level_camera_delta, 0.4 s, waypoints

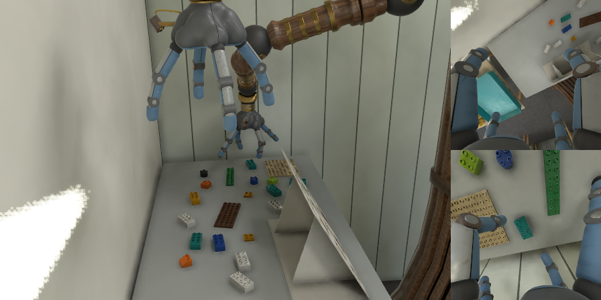R 72 693 1747, 0 100 0, -54 0 84, 113, tips 0 -67 179, 146 0 157, 0 66 179, -146 0 158. L -34 218 784, 0 100 0, -29 0 96, 195, tips 0 110 179, 110 0 179, 0 -110 179, -110 0 179. Camera 769, -2 37 93, 100 5 0

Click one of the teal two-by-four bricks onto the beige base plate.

R498510510500521500501t500499500i500500500m500500500r499500500 L500500500500500500500
